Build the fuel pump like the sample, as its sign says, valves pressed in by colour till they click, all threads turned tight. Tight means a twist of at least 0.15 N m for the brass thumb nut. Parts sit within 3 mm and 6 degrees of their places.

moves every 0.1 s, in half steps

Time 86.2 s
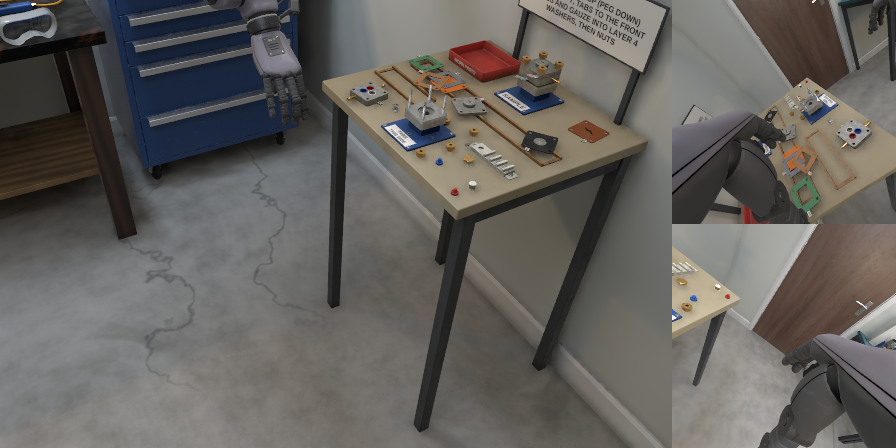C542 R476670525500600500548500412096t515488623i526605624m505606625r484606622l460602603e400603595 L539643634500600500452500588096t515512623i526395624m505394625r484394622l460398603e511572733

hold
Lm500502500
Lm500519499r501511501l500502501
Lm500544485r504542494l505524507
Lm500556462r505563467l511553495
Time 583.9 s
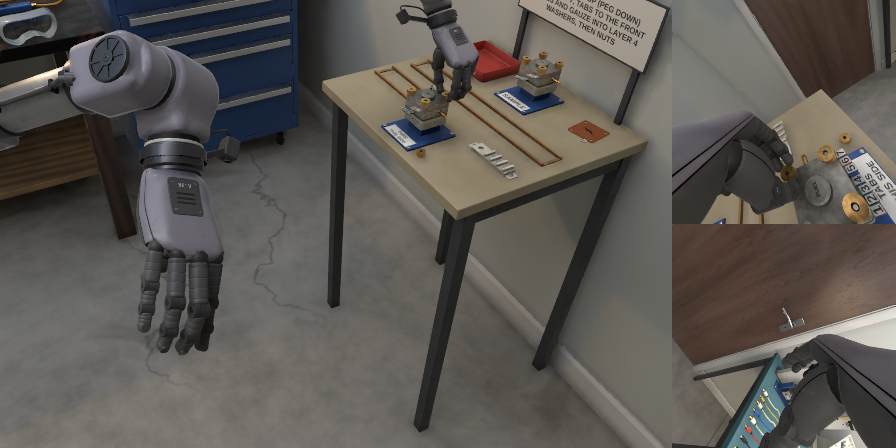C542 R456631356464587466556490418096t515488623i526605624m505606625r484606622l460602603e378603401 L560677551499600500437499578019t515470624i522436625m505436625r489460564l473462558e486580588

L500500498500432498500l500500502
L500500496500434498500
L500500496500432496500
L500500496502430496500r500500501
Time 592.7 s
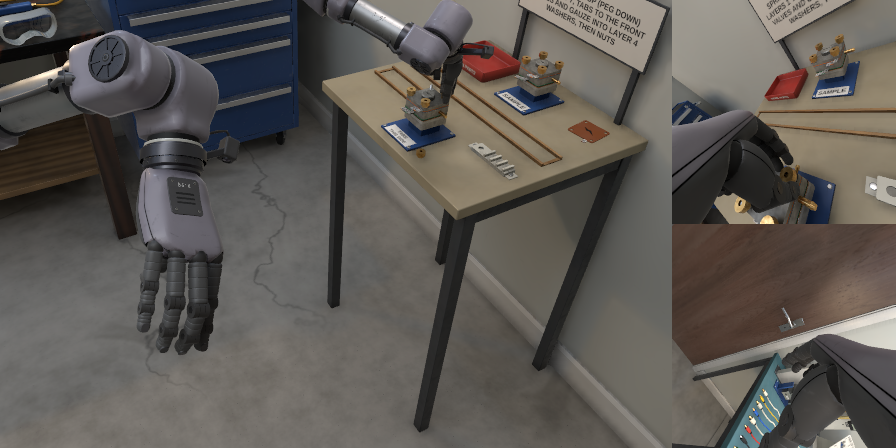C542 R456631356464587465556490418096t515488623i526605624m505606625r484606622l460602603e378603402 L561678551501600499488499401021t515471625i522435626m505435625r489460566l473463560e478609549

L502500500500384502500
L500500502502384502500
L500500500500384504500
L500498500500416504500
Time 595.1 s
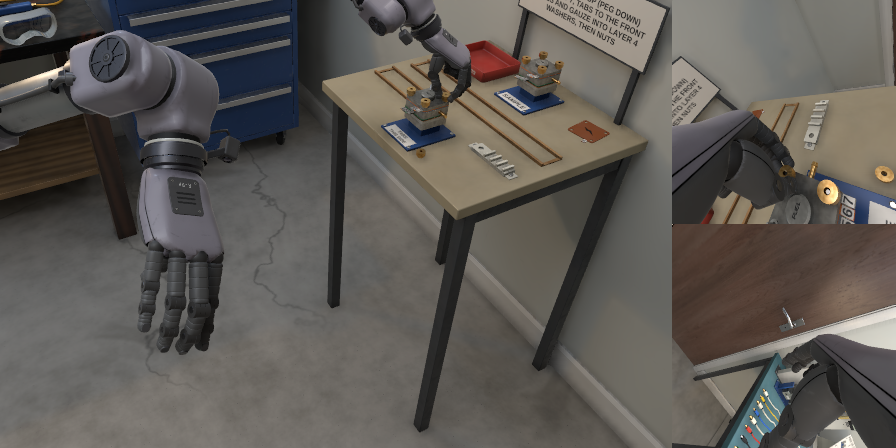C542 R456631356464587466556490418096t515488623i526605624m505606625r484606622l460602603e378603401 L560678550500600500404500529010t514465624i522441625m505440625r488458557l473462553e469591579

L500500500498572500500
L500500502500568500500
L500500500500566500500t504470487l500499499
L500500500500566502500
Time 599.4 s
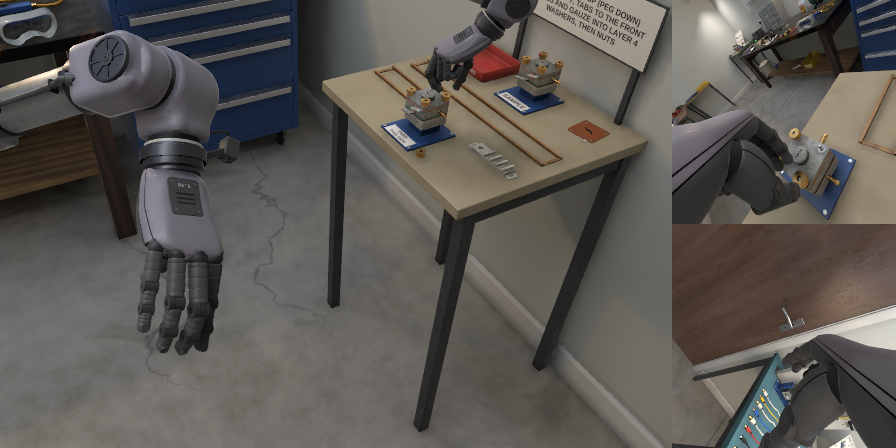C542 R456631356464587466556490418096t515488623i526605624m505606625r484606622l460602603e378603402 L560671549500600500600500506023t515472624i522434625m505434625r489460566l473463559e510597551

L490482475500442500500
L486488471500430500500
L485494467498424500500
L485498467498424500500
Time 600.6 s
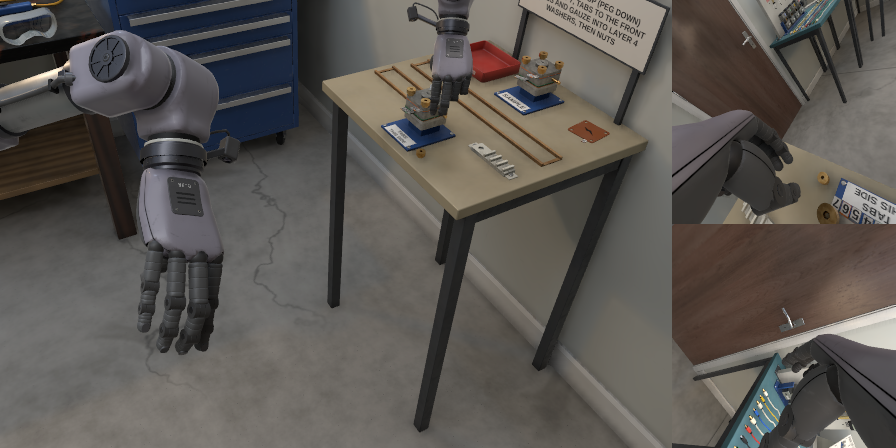C542 R456631356464587466556490418096t515488623i526605624m505606625r484606622l460602603e378603402 L552675531499600500503500600024t515473624i522434625m505434625r489460566l473463559e489589579

L495578486500466498500
L495566490500478498500
L498542494500490498500
L500520498
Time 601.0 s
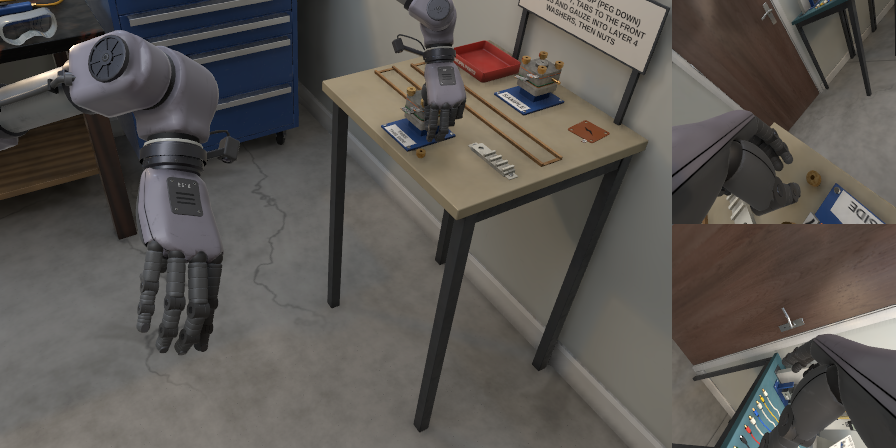C542 R456631356464587465556490418096t515488623i526605624m505606625r484606622l460602603e378603402 L551688529500600500486500599024t515473624i522434625m505434625r489460566l473463559e484597570

hold
hold
L500500502
L498502500
L494512500
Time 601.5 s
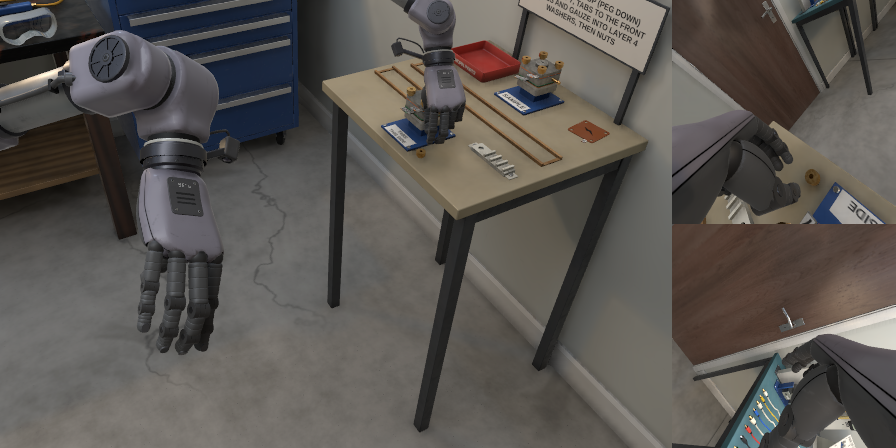C542 R456631356464587466556490418096t515488623i526605624m505606625r484606622l460602603e378603402 L551689528500600500485500599024t515473624i522434625m505434625r489460566l473463559e484597570

L486524499
L480538498
L478544496
L486538497
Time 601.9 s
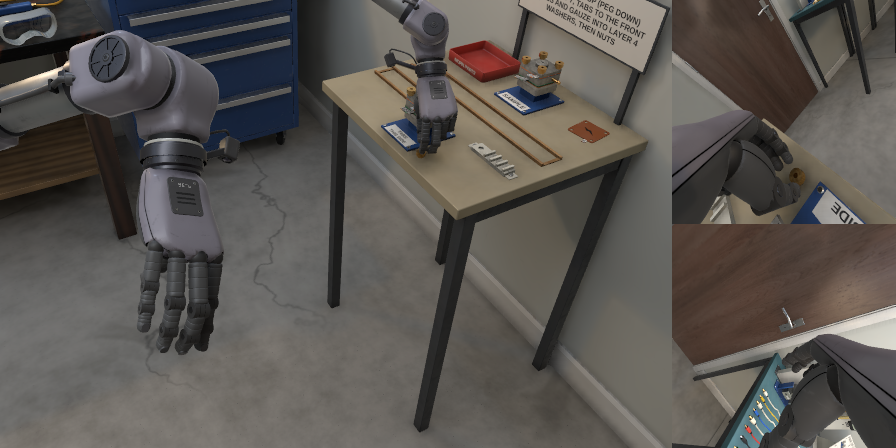C542 R456631356464587466556490418096t515488623i526605624m505606625r484606622l460602603e378603402 L548695528500600500485500599024t515473624i522434625m505434625r489460566l473463559e483600566

L496524498
L500512500
hold
Lt500501500
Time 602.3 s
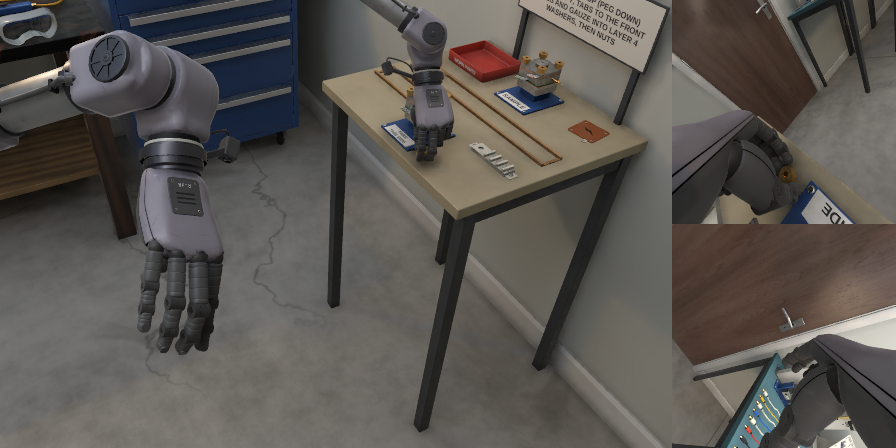C542 R456631356464587466556490418096t515488623i526605624m505606625r484606622l460602603e378603402 L546700528500600500485500599023t515472624i522434625m505434625r489460566l473463559e483602563

hold
Lt500499500i500502500m500501500
Lt500496500i500505500m500505500
hold
L502500500500498500500t500496500i500505500m500505500
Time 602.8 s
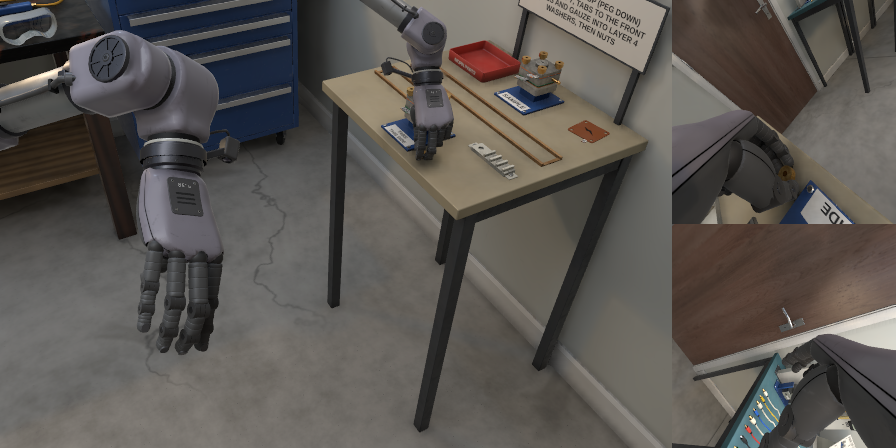C542 R456631356464587466556490418096t515488623i526605624m505606625r484606622l460602603e378603402 L546700528500600500485500599016t515469624i522438625m505438625r489460566l473463559e483602563

Lt500496500i500505500m500505500
Lt500501500i500505500m500499500
Lt500499500i500501500m500501500
Lt501491497i500503498m500503498r500500499l500500499
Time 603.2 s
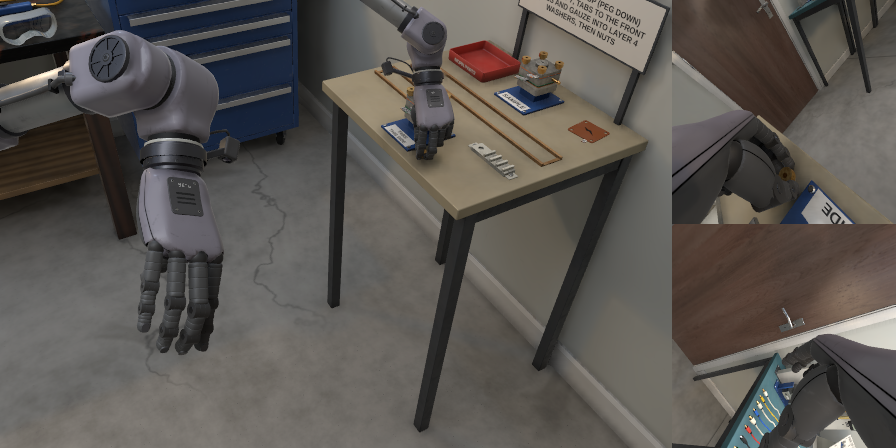C542 R456631356464587466556490418096t515488623i526605624m505606625r484606622l460602603e378603402 L547700528500600500484500599015t515470625i521441626m505439625r489460566l473463559e483602563

Lt502484495i500505497m500507497r500500497l500500497
Lt501487496i500505498
L500498500r500500497
Lr500500497l500500498
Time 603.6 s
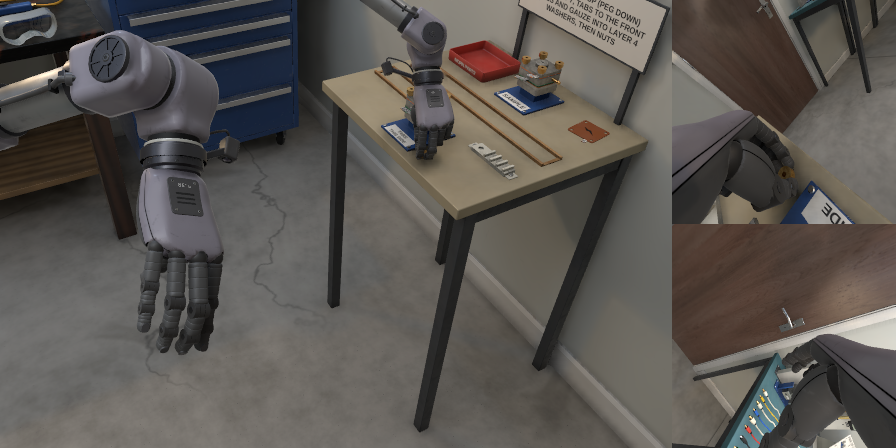C542 R456631356464587466556490418096t515488623i526605624m505606625r484606622l460602603e378603402 L547700528500600500484500599012t515467624i521441625m505440625r489460563l473463557e483602563

Ll500500498
Lt501488496i500506498r500500497l500500498
Lm500507497r500499497l500500498
Lt501487496l500499498
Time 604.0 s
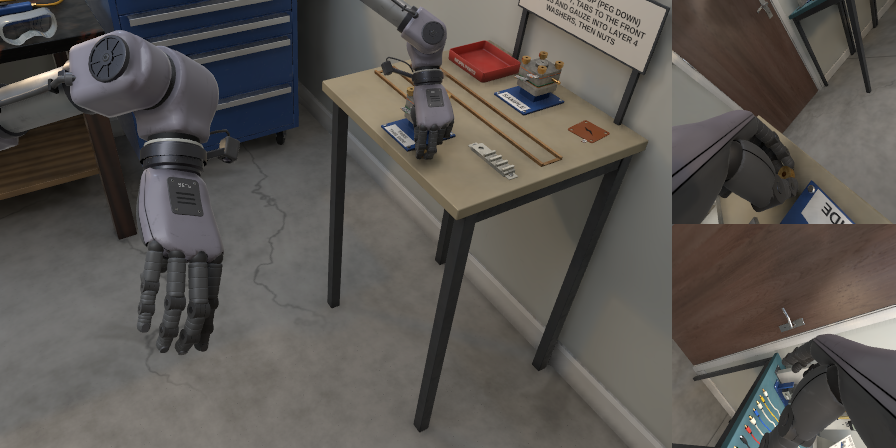C542 R456631356464587466556490418096t515488623i526605624m505606625r484606622l460602603e378603402 L547700528500600500484500599011t515467624i521441625m505440625r488459559l473463554e483602563

L500492500r500499497l500499498
L500480500r500499498l500499498
L500460504500496500500t501487496r500499498
L500442506500490500500t501486496i499507498m500508497r500499499l500499499
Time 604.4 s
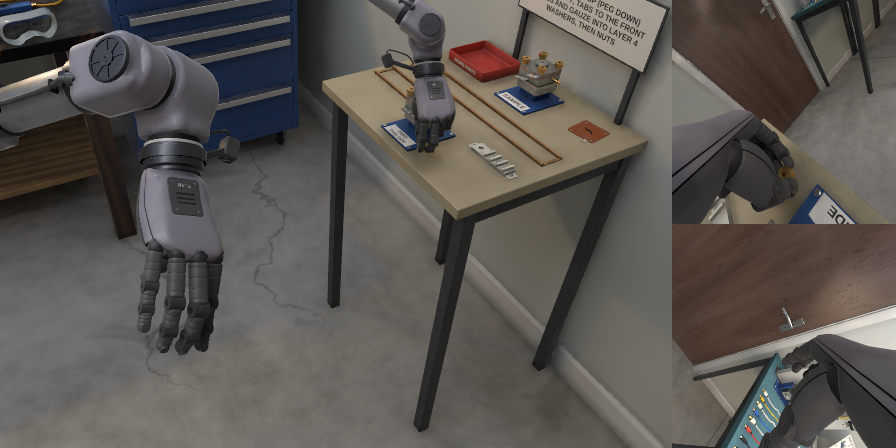C542 R456631356464587466556490418096t515488623i526605624m505606625r484606622l460602603e378603402 L547695528500600500483500599011t515467624i521441625m505440625r488458557l473461552e482600567

L503418510500478500500r500499499
L503406512500468500500t501485495l500499499
L501408514500458500500m500509496l500499499
L501424516500452500500
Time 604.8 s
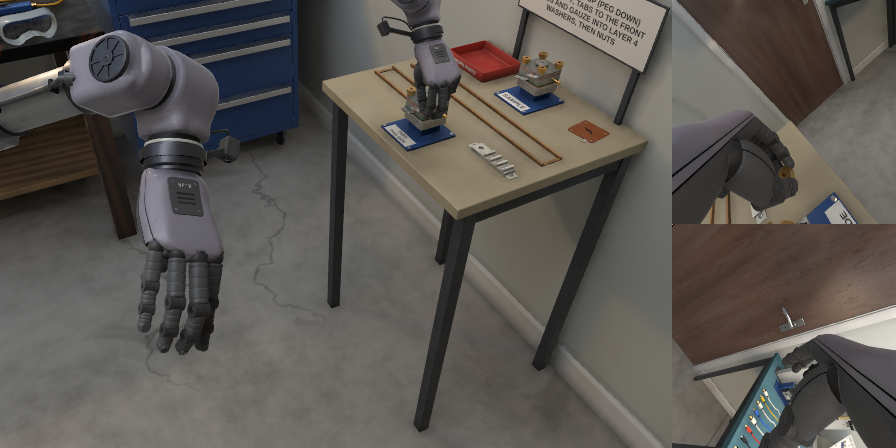C542 R456631356464587466556490418096t515488623i526605624m505606625r484606622l460602603e378603401 L547675531500600501459499591011t515466624i521441625m505440625r488457556l472460551e477588583

L503450516498444500500
L506470520498436500500
L506488522498430500500
L506496524500426498500
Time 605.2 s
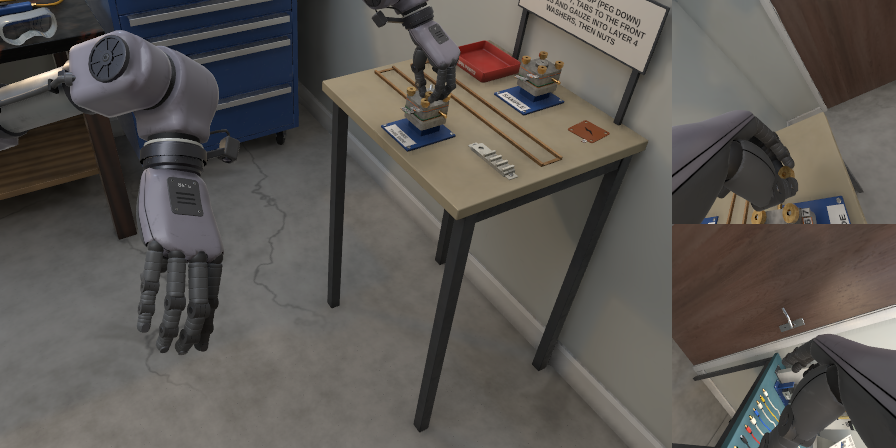C542 R456631356464587466556490418096t515488623i526605624m505606625r484606622l460602603e378603401 L548669535499600499423500563011t515466624i521441625m505440625r488457556l472460550e469583587

L506502526502426498500
L504502526502426500500
L506504526502424500500
L506504526502424498500
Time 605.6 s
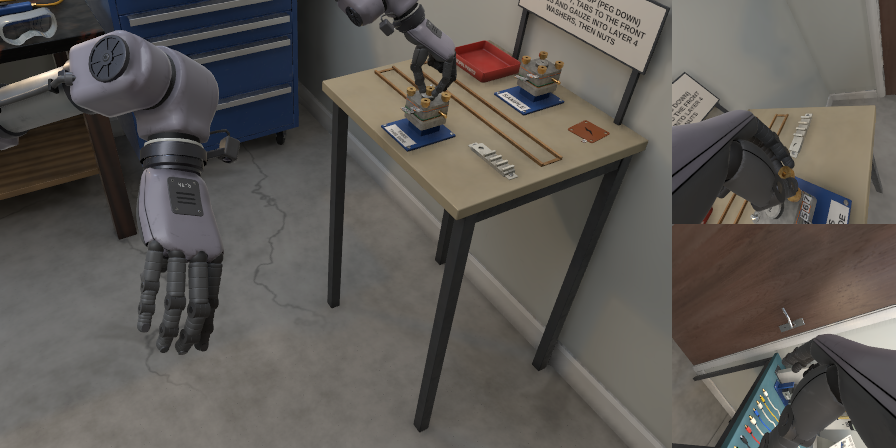C542 R456631356464587466556490418096t515488623i526605624m505606625r484606622l460602603e378603402 L549669540499600500401499515011t515466624i521441625m505440625r488457556l472460550e460589582

L506504526502424498500
L506502528502426500500
L506502528502426500500
L506502526502426500500
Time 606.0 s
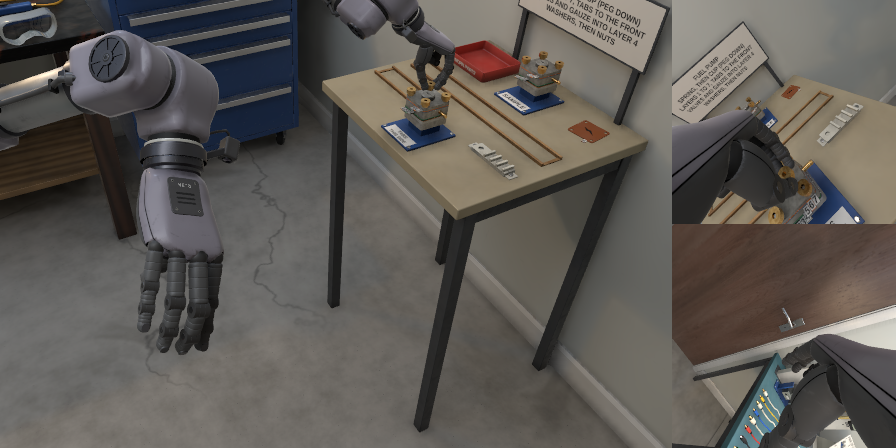C542 R456631356464587466556490418096t515488623i526605624m505606625r484606622l460602603e378603402 L550669545500600499407500462011t515466624i521441625m505440625r488457556l472460550e457595574

L506502526500424500500
L506502524500426502500
L506502526502426502500
L506502524502426502500
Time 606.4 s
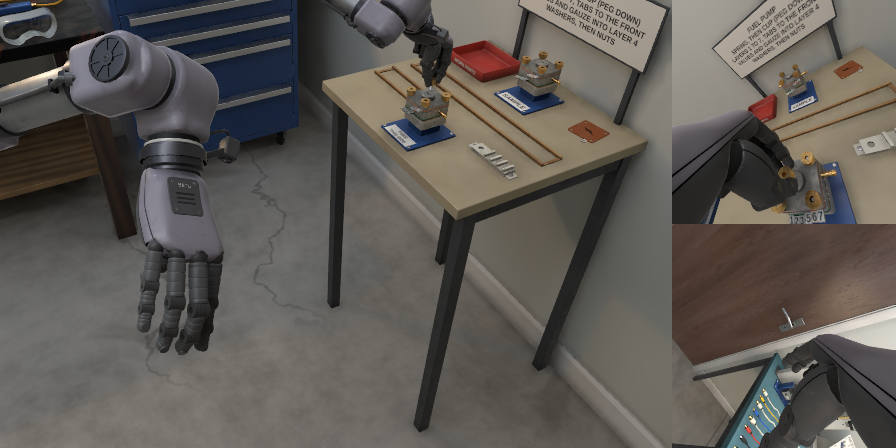C542 R456631356464587465556490418096t515488623i526605624m505606625r484606622l460602603e378603402 L552669551501600499439500420011t515466624i521441625m505440625r488457556l472460550e462602565

L504502526502426502500
L504502526502426502500
L506502526502426502500
L506502524500426502500
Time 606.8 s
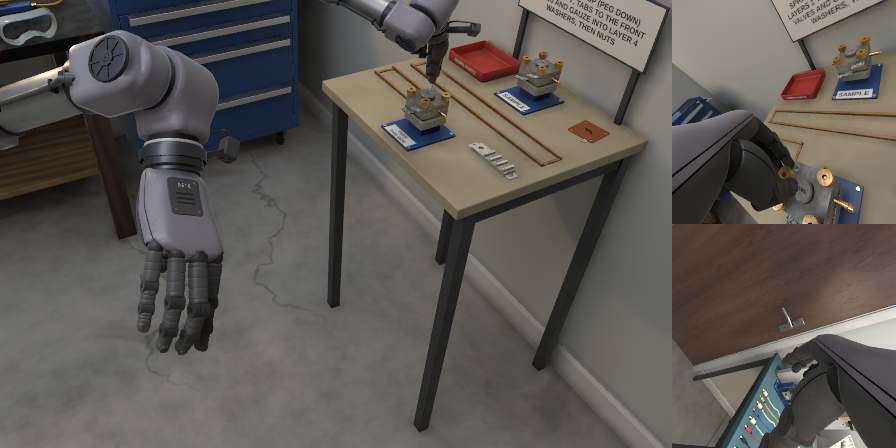C542 R456631356464587465556490418096t515488623i526605624m505606625r484606622l460602603e378603402 L553669556501600500488500401011t515466624i521441625m505440625r488457556l472460550e472605559

L506504524500426502500
L506510524500426502500
L506516524500432502500
L504518522500438502500
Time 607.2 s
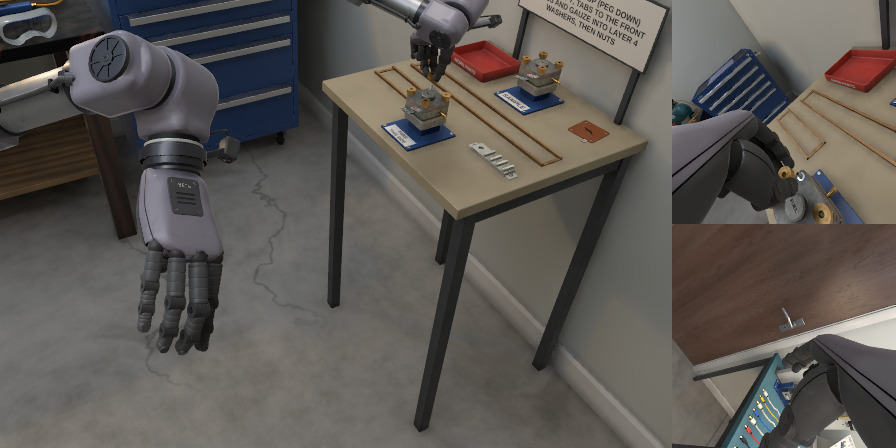C542 R456631356464587465556490418096t515488623i526605624m505606625r484606622l460602603e378603402 L554672561501600500539499408011t515466624i521441625m505440625r488457556l472460550e484605556

L503516516500454502500
L503512508500472502500
L500508502500486502500
hold
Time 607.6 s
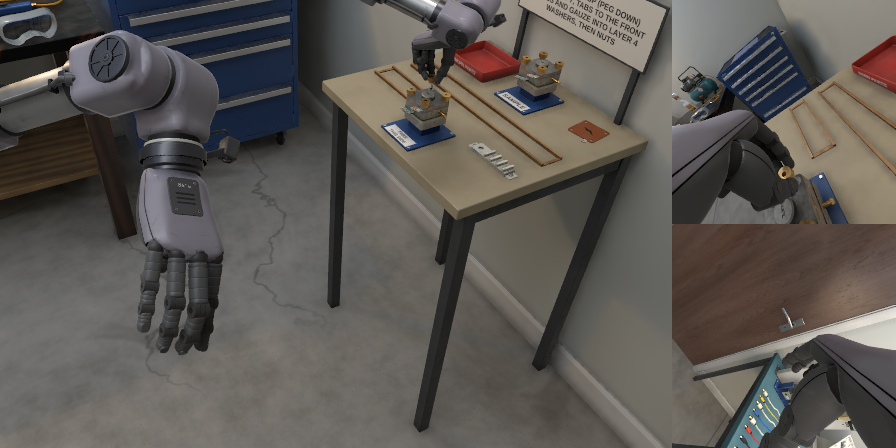C542 R456631356464587466556490418096t515488623i526605624m505606625r484606622l460602603e378603402 L554674562500600500556500417011t515466624i521441625m505440625r488457556l472460550e491604554

hold
L502502502502502500500
L504506502
L502506500502500502500
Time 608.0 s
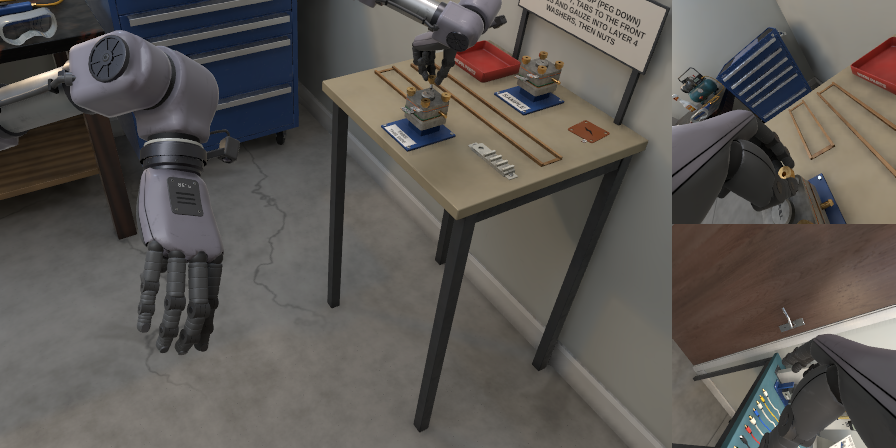C542 R456631356464587466556490418096t515488623i526605624m505606625r484606622l460602603e378603402 L555675563500600501555501417011t515466624i521441625m505440625r488457556l472460550e491604554

L502504500
L502504500
hold
L498502502
